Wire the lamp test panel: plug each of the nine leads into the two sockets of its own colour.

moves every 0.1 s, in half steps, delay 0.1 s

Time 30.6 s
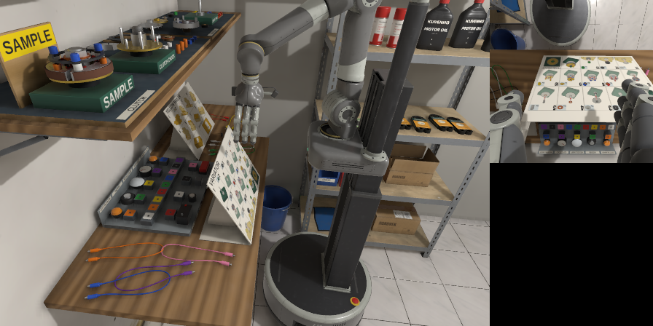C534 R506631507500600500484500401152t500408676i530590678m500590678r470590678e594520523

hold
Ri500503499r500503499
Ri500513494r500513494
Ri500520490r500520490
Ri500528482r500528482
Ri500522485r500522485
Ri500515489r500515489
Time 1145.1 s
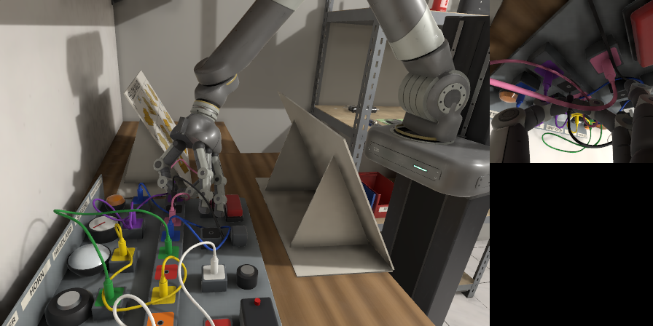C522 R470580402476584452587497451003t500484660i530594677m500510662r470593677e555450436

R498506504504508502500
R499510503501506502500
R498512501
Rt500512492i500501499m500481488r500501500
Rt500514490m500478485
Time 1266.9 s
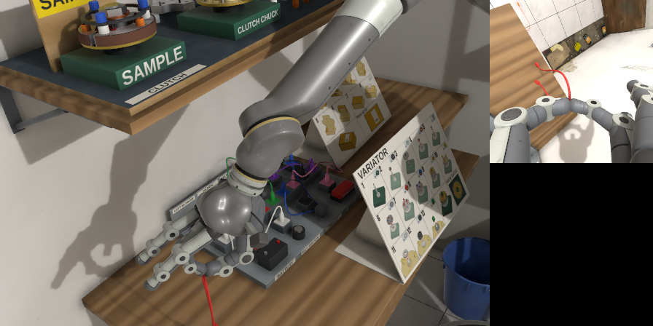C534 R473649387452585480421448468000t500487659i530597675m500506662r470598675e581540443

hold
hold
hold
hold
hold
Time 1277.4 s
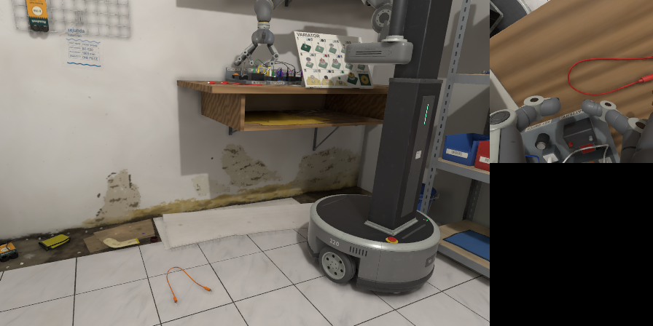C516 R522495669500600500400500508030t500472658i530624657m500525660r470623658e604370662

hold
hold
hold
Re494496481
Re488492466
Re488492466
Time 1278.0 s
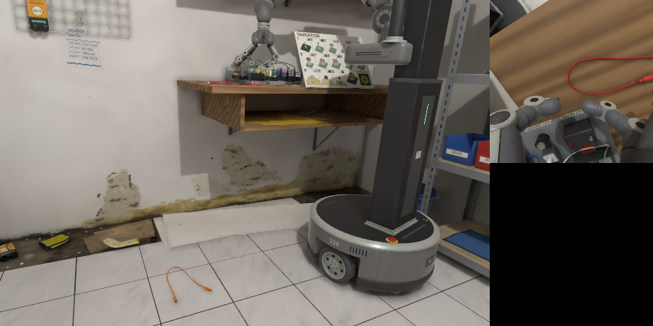C516 R522496669500600500400500508030t500472658i530624657m500525660r470623658e603370660

Re489494468
R501500502e490494470
Re490496470
Re490496470
Re490498470
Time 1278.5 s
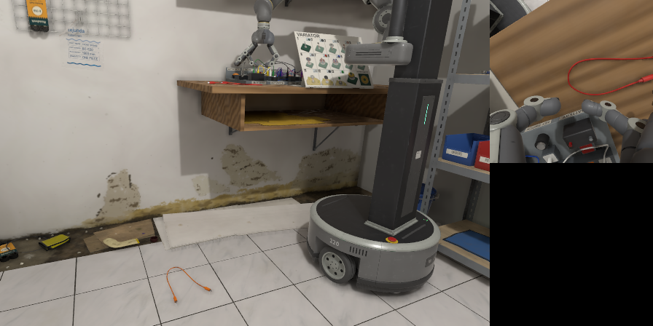C516 R522496669500600500400500508030t500472658i530624657m500525660r470623658e601368651

R501498502t500503500m500498500e490498470
R490486502504504509500t500502499i500500501m500498499r500501499e506488472
R478470504509510522500t500502500m500499500
R464466506513512532500m500498500
R448474504513514538500t500503499i500495505m500494498r500499501
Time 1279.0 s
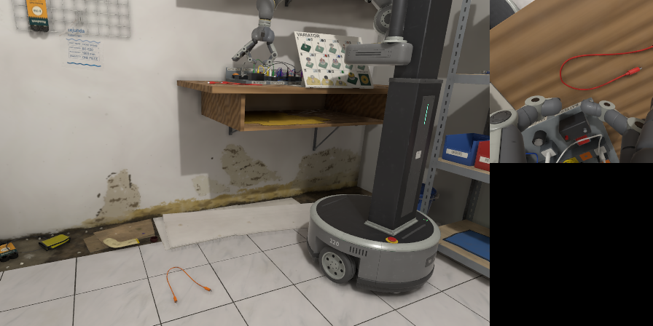C516 R519491670489599505401488512027t500474657i530625657m500524660r470623659e602365643

R443482497516518539500t500501500i500500499m500499500r500502498
R449484490517520536500t500501500i500500499m500498500
R457486485517520532500t500500501i500503497m500501502
R466490486515520526500t500501500i500501499m500497500r500502498
R471494488512518523500t500501500i500501499m500500501r500503497
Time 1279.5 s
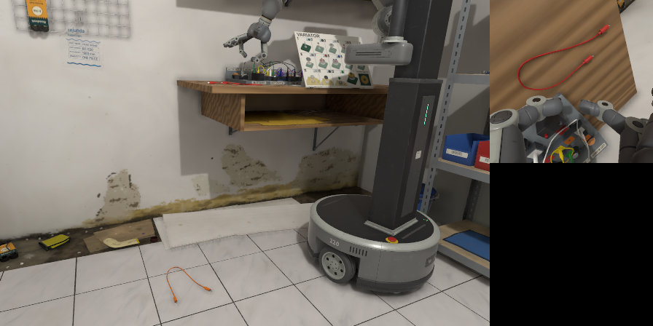C516 R504486668460589523414455525023t500475658i530624657m500521660r470622660e605361632

R477496490509516522500t500501500r500504496
R479496491508514520500
R482496492507512517500i500501500m500501500
R485498495506510515500r500505496
R488498498503508514500r500503497
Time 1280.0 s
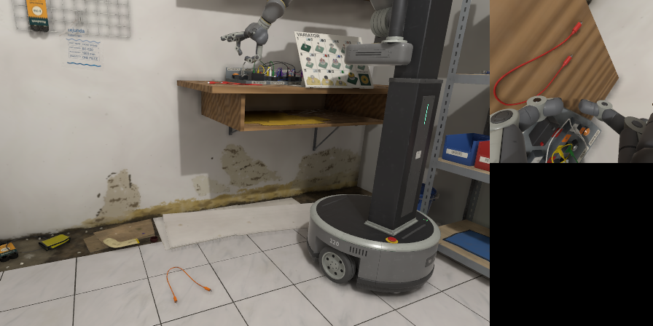C516 R498485666448578535428438532022t500476658i530626656m500521660r470622660e601364613

R490498497503508512500r500503497
R490498497503508512500r500501499
R490500496501508514500
R490500497500508515500
R489498500498508516500
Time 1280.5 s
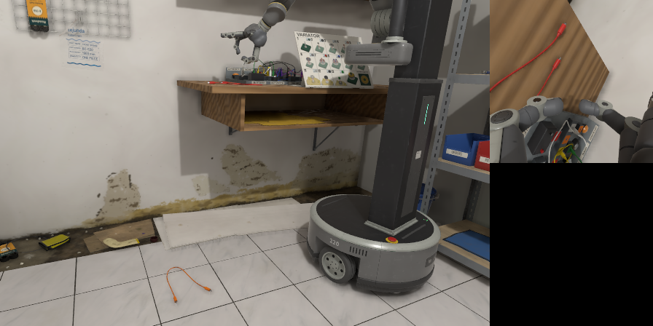C516 R495484665441571540440429537022t500476658i530625657m500521660r470625656e598369600

R487498499495510519500e488524460
R485500500490512528500e485526463
R481500501485514532500
R479504506474516536500
R477510507461514542500
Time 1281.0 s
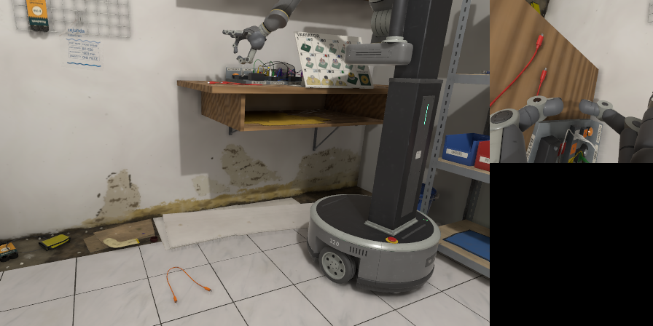C516 R489484665429558539467423555022t500476658i530625657m500521660r470625657e594375593

R477516512452510541500e471498578
R477520513446506537500e466510576
R480530510444500531500e461520574
R483542507441492524500e454532579
R488548507444484512500e457536586
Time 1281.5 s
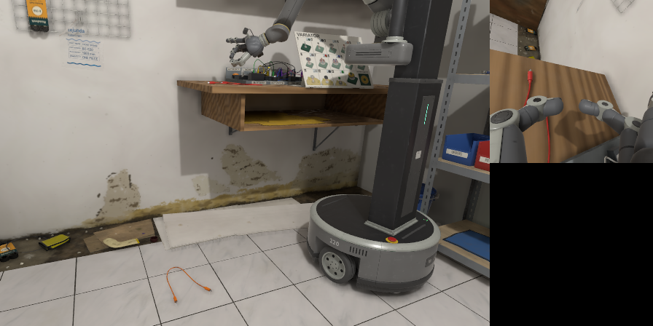C516 R483491667414548516491454589022t500476658i530625657m500521660r470625657e584379613

R493548505458472497500e470530596
R500546504471470492500
R498552505476480494500
R496548501484490498500
R498526501
